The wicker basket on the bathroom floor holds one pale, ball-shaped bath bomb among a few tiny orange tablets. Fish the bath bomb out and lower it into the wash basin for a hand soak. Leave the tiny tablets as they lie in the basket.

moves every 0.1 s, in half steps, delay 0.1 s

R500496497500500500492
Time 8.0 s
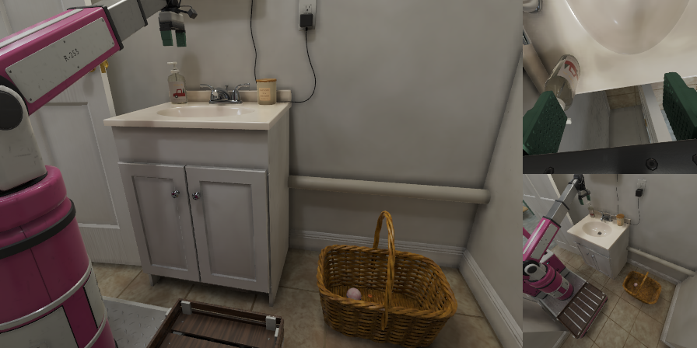C521 R417483560500600500476500403094e411443537

R513500491
R532506482500498500500
R558516466501496501500
R580522454503494500500
R599528443503492500500
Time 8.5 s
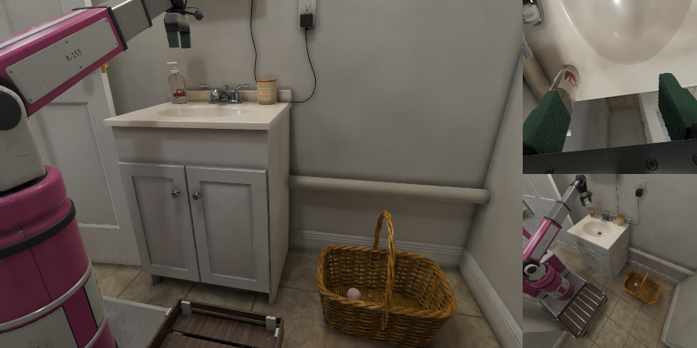C521 R427486554499600501478501402086e420446531

R611532438501490501500
R618534434501490501500
R621536434503490500500
R619536432503490500500
R619538432501490499500
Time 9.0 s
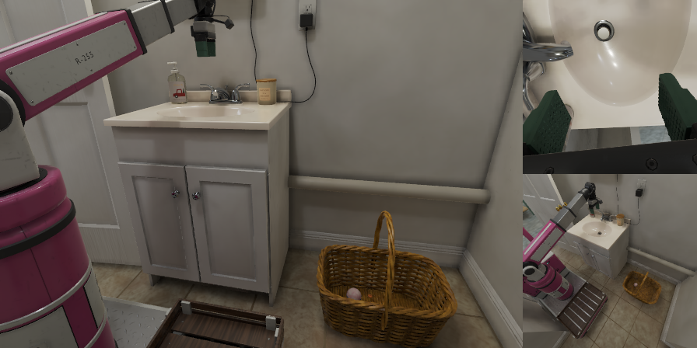C521 R453495540498600503486503401086e441453519

R619540432501490499500
R619540432503490500500
R618542434503490500500
R618544434501490499500
R617548435501490499500
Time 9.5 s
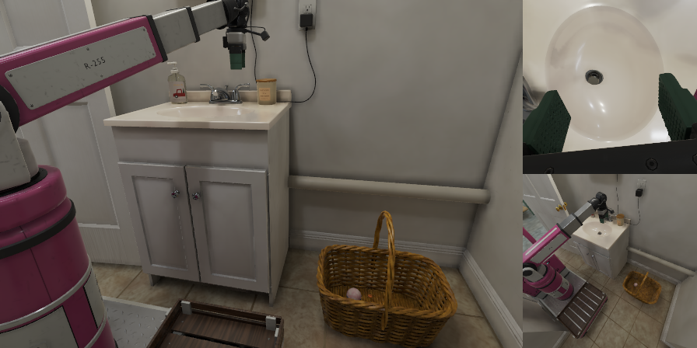C521 R483506524497600505494505400086e467463503

R617550435501490499500
R614554435503490500500
R612556433503490500500
R609562436501490499500
R606568439501488499500
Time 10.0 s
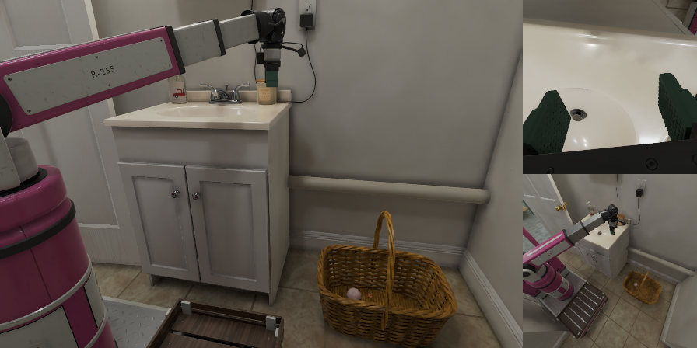C521 R512520508496600507503507400086e493475489

R602576440501488499500
R598582441501488499500
R591590442501488499500
R586596443501488499500
R579602447501488499500
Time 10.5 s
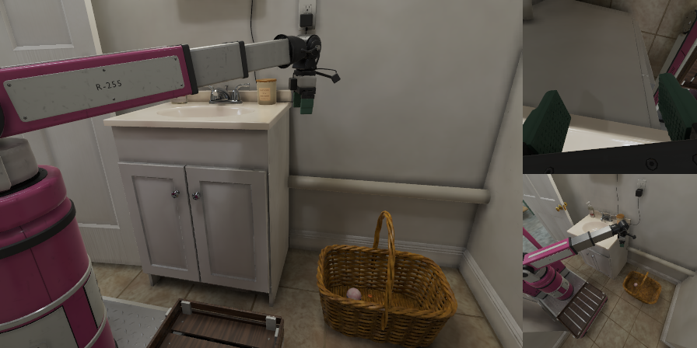C521 R536541493496600508514509401086e516493476

R573608453500488497500
R566614457500486497500
R561618461500486497500
R554622464500488497500
R548626470500488497500
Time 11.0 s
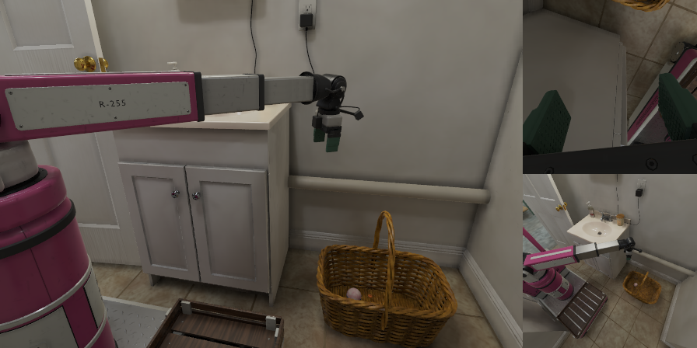C521 R554570482497600509525509404086e532518466

R544628474500488497500
R541630477500488497500
R536630483499488496500
R535632488497488497500
R530634492497488497500
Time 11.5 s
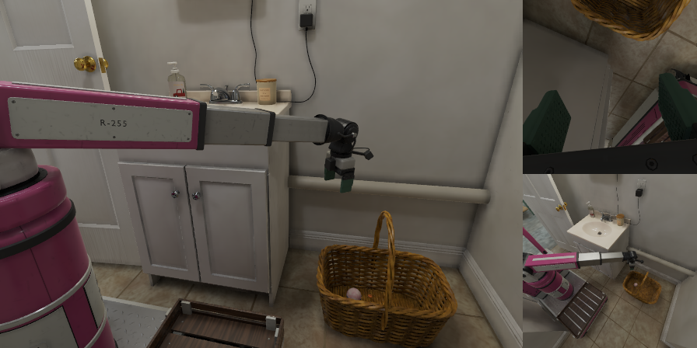C521 R565608477498600507536508407086e544554462

R530634494497488497500
R527634500497488497500
R528634504499488499500
R529634506497488500500
R531634507496488498500
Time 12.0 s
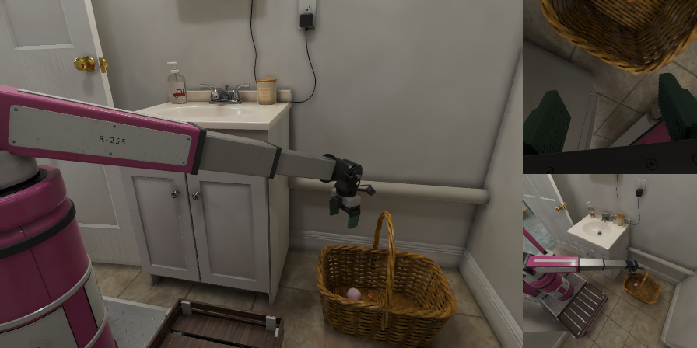C521 R572640477499600506545505411086e550579463

R531634510496488498500
R533632513497488500500
R539630513497490500500
R540632512496490501500
R542630513496490501500
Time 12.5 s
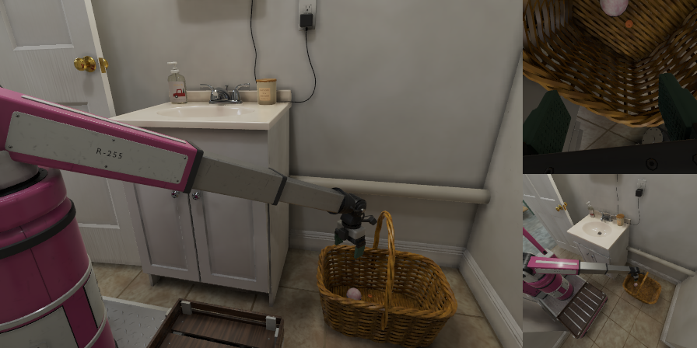C521 R581677480499600502554502416086e562618470

R542630513497490503500
R538624512499492501500
R532614509499494501500
R521598505499496501500
R514582504
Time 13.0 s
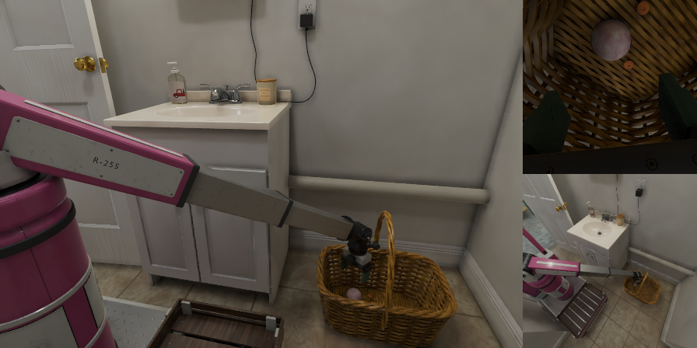C521 R590706483498600499560501420086e570642474

R507562502500498500500
R504544502
R500526500
R500510500
hold
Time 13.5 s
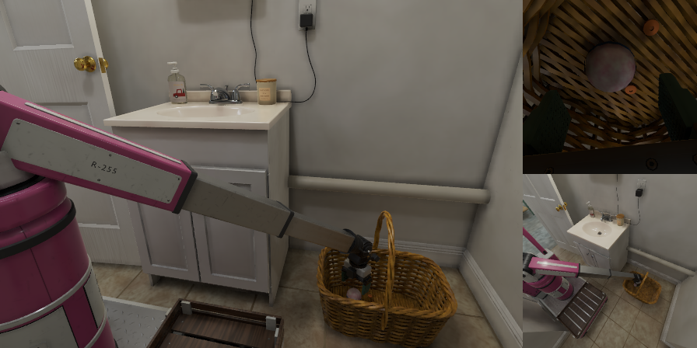C521 R591719483498600499560501420086e573657475

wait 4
R500496500
R500494500
hold
hold
hold
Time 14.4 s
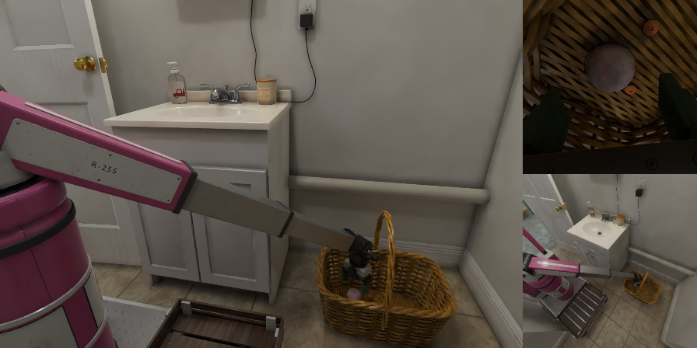C521 R591719483498600499560501420086e573656475

R499512499499500501496
R499526499497500503500
R501544499496500504500
R503550500496500504500
R503552500496500504500
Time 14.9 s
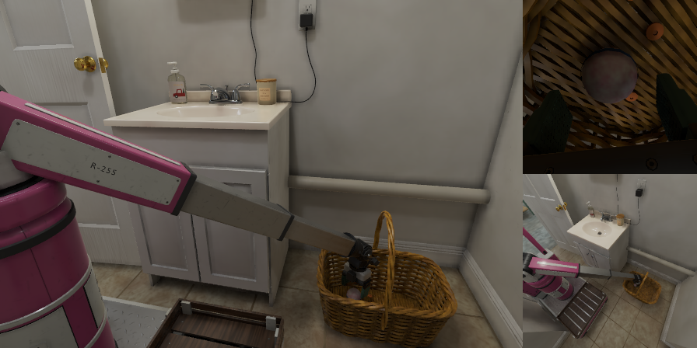C521 R591725483495600497560500420082e574661475

R500544500494500503500
R500534500494500503500
R500522500497500503500
R500510500
hold
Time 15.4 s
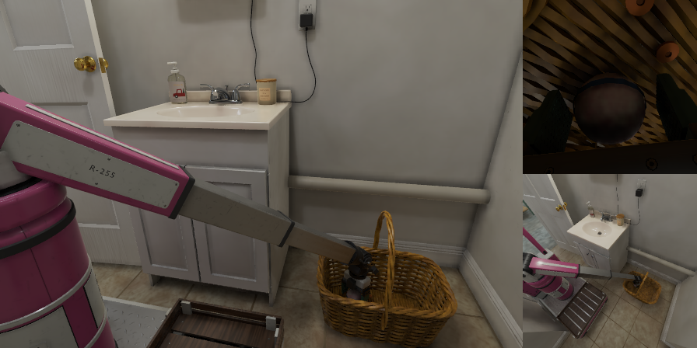C521 R592735483493600493560499420082e576672478

hold
R500496500500500500496
hold
hold
R500498500500500500496
hold
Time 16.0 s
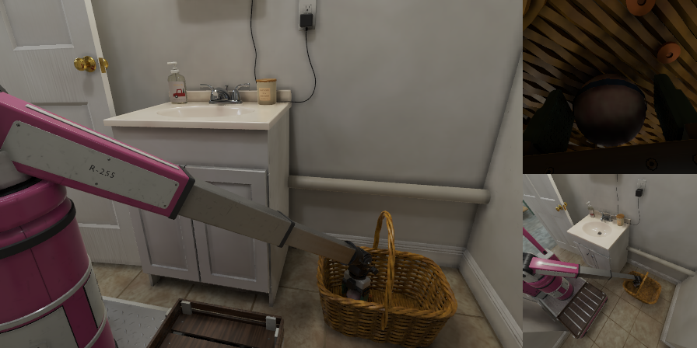C521 R591735483493599493560499420074e576672478

R500498500500500500496
hold
R500496500500500500496
hold
R500496500500500500496
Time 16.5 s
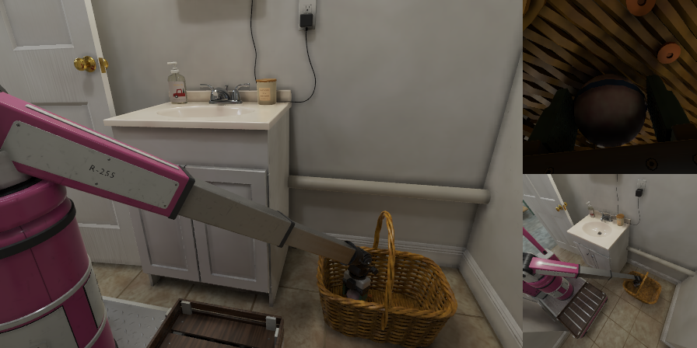C521 R591735483493599493560498420066e576672478

R500498500
R500498500500500500496
hold
R500498500500500500496
hold
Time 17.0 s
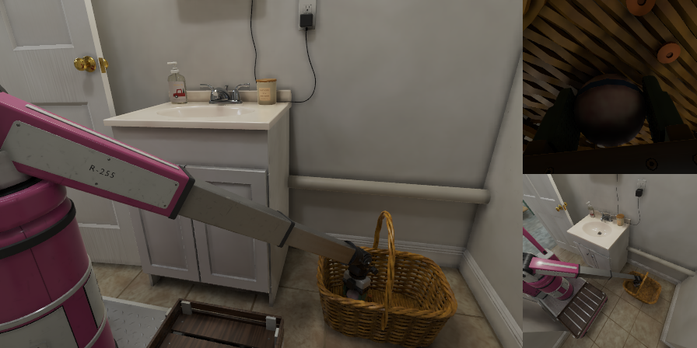C521 R591735483493599493560498420059e576672478

R500498500500500500496
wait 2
R500476500
R499452499
R496420496501500499500
R492400494
R485378492503498500500
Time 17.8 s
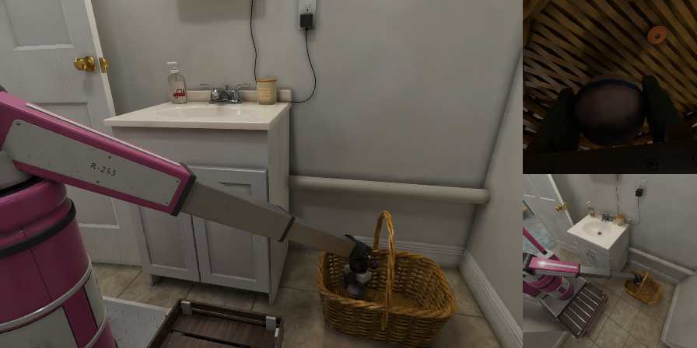C521 R591722482493600493560498420059e575660477

R479366489504496499500
R472364484504496499500
R468362483504496499500
R465364483504496499500
R467364484506496497500
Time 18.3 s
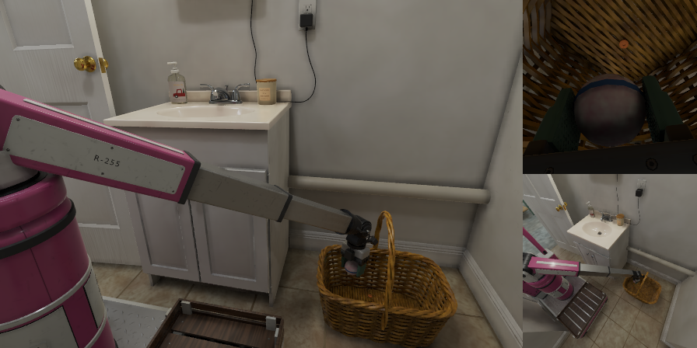C521 R584688479495600496563501422059e566628471

R467366484504494499500
R467364487504494499500
R468362488504496499500
R468364488504496499500
R469364490504494499500
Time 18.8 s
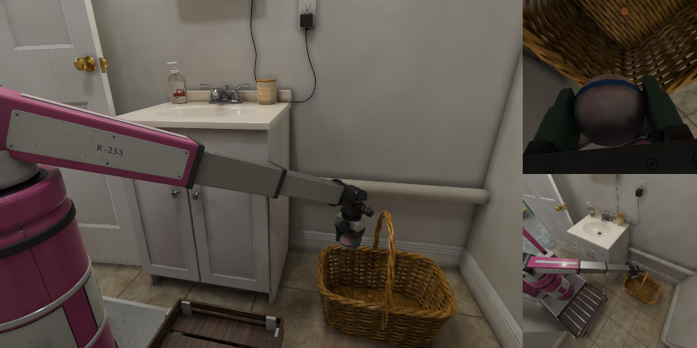C521 R576658476496600500566502425059e558602466

R468364491504494499500
R468364494504494499500
R468364494503496500500
R468362497503496500500
R467362500504494499500
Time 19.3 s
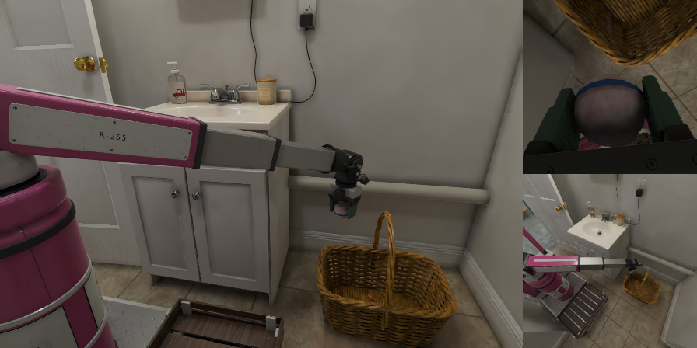C521 R567620474497600503570504428059e547565462

R467364503504494499500
R466364504503494500500
R463366507503494500500
R461366508503494500500
R458368511503494500500
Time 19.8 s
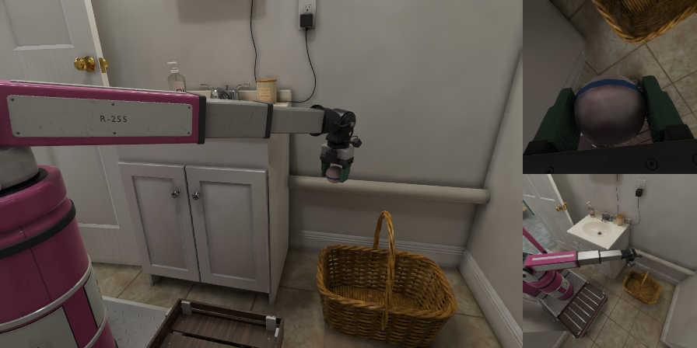C521 R559590475497600505573506432059e539541461

R457368515503494500500
R452370519504494499500
R448372520504494499500
R441376524503494500500
R435380529503494500500
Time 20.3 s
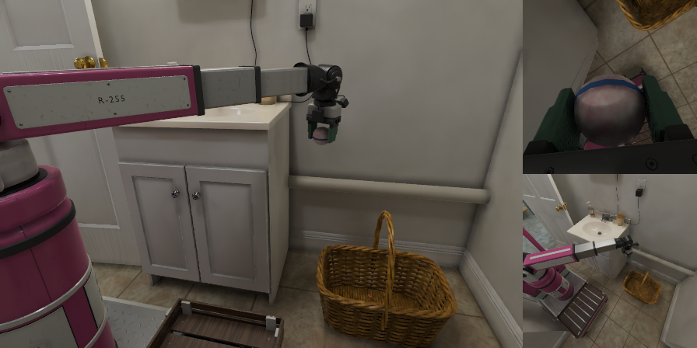C521 R547557480498600508577507436059e528512463

R428386533503494500500
R420394537504492499500
R410406541504492499500
R401416546503492500500
R391432550503492500500
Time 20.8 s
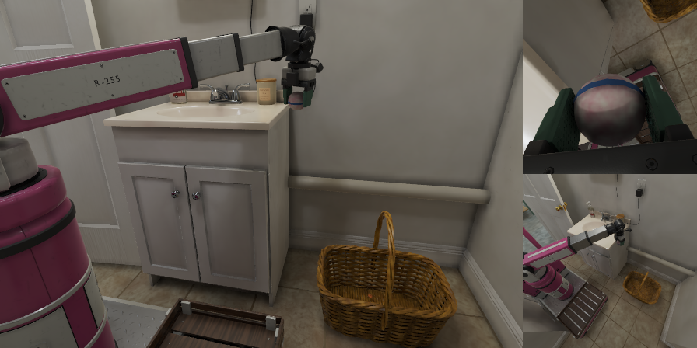C521 R524529490498599510581508442059e505484470

R385448555504492499500
R380468558504494499500
R378482559504494499500
R378500562506494500500
R381512565506494500500
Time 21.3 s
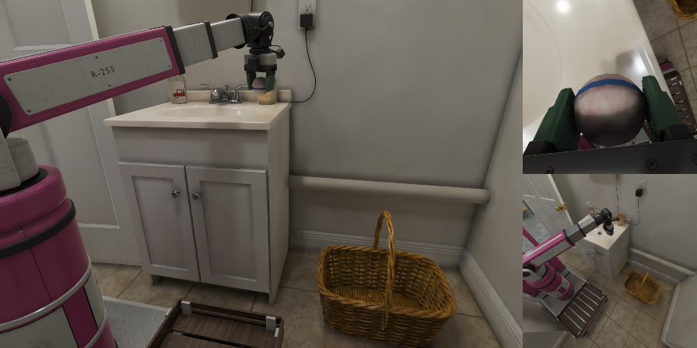C521 R494522505499599513585508447059e477479481

R385528569506494500500
R390540572504494502500
R400554577504496502500
R410564579504496502500
R421576580
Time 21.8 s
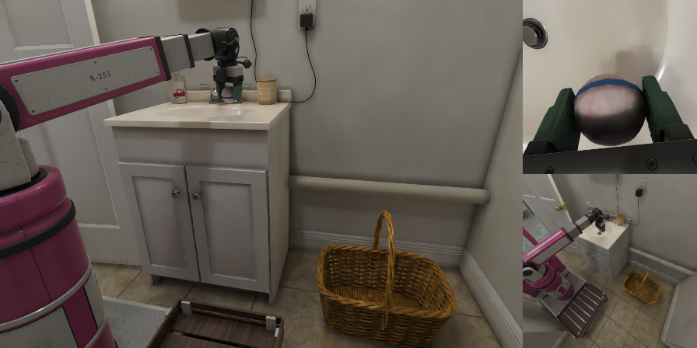C521 R467533523498599516587509451059e454489495

R432584577504498502500
R450588567
R465588553
R478582539
R486570526
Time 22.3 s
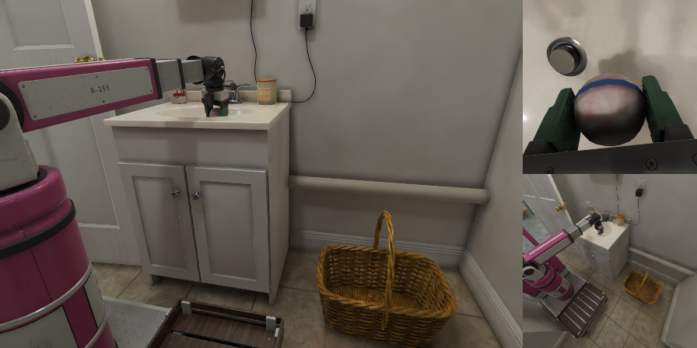C521 R455553538497598517587511452059e445504506

R492552515
R497536508501498499500
R500518503
hold
hold
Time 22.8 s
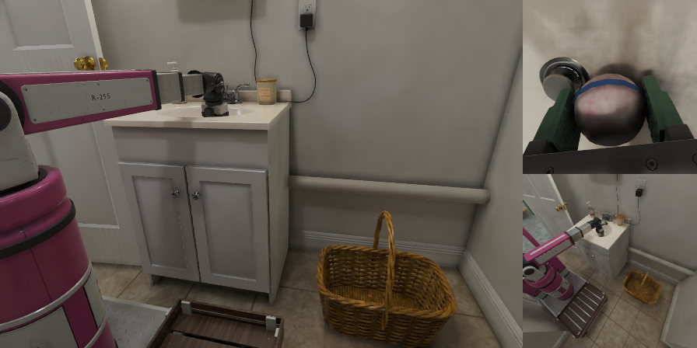C521 R453564542498598518588510453059e443516510

hold
R501496499
hold
hold
hold
R503496497
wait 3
R499498499
R499502499
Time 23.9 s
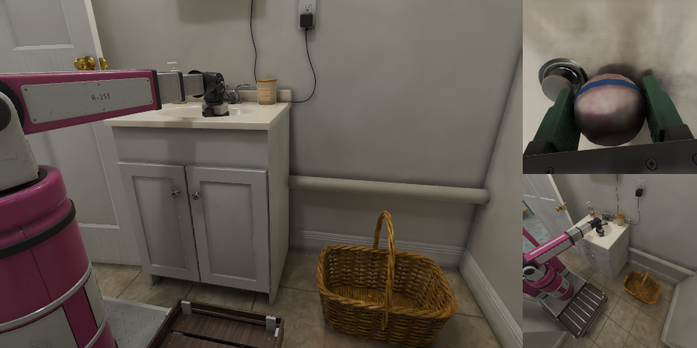C521 R454564541498598518588511453059e443515510

R500506497
R501508499
R501496499
hold
hold
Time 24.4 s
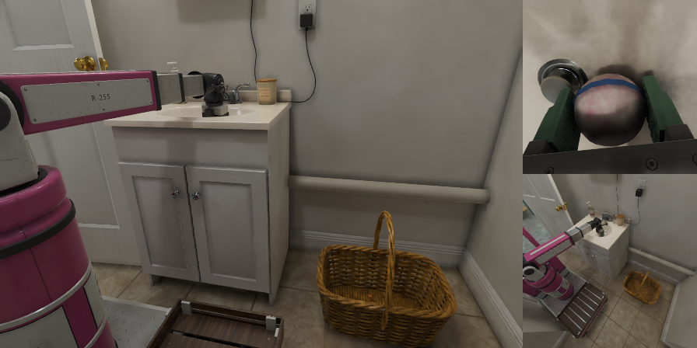C521 R453565542498598518588511453059e443516510

hold
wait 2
R500498497500500500516
hold
hold
R504500496500500500500
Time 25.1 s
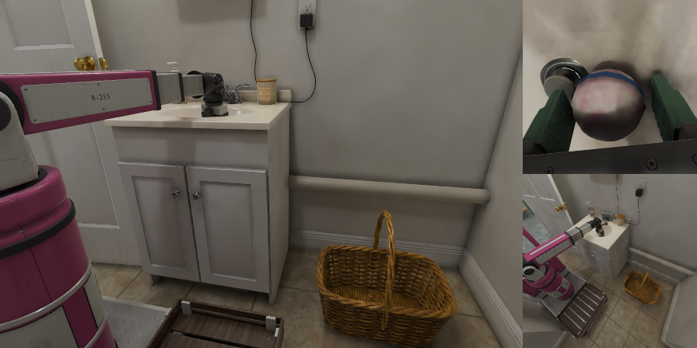C521 R453565542498598518588511453074e443516510

hold
hold
R504500496
hold
R504492496
R505478493
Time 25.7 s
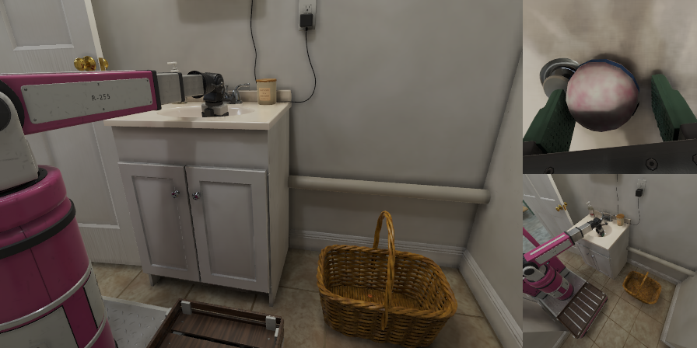C521 R453565542497598518587511453074e443516510

R502456487500500500519
R500432482
R500414476
R497402470
R496398466
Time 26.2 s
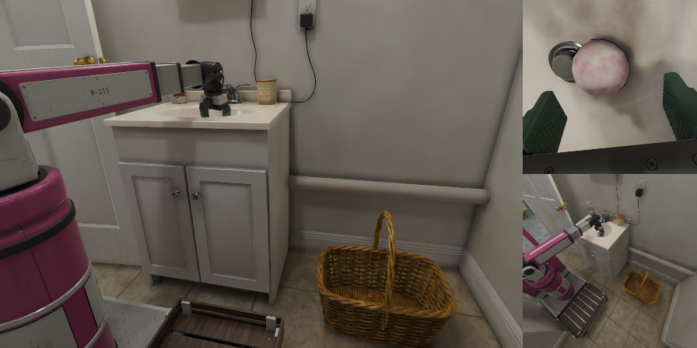C521 R453553538498598518587511453094e443506507

R493398463
R493402460
R493408460
R493418463
R493430469
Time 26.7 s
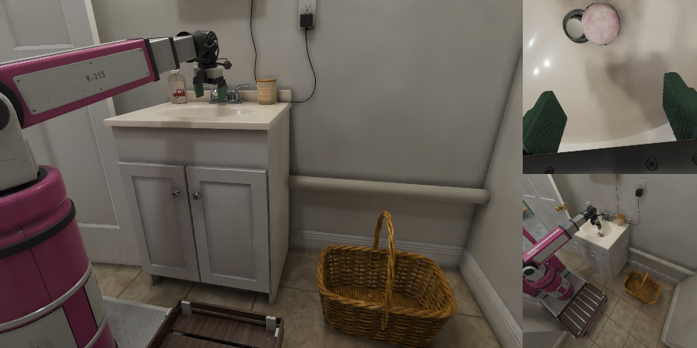C521 R452528529498598518588511453094e442485499

R494444473
R497458479
R498472486
R499486493
hold
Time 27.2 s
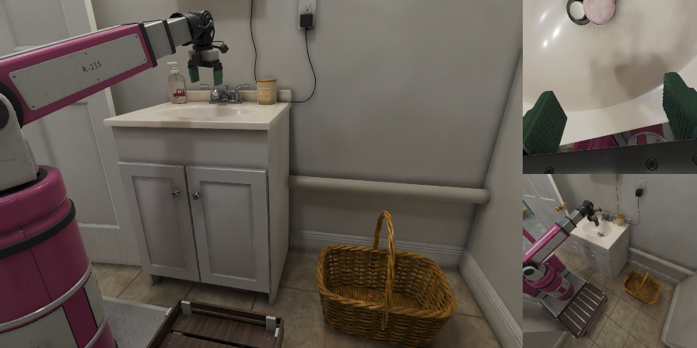C521 R450516524498598518588511453094e440474494

hold
hold
hold
hold
hold
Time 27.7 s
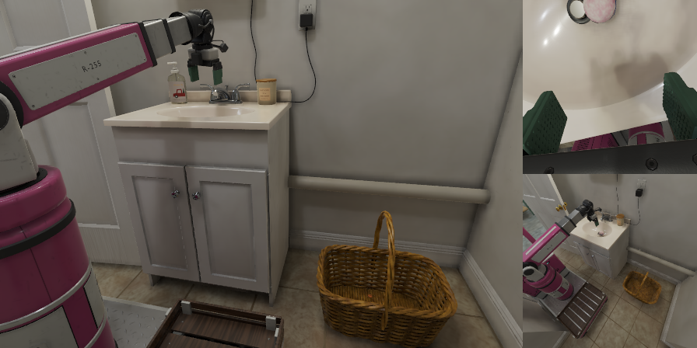C521 R450515523498598518588511453094e440474493

hold
hold
hold
hold
hold
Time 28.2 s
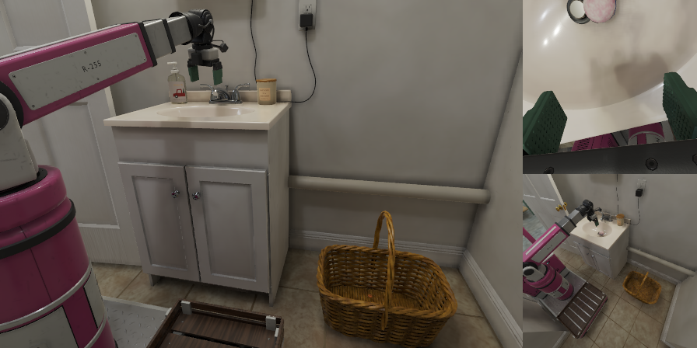C521 R450515523498598518588511453094e440474493

done
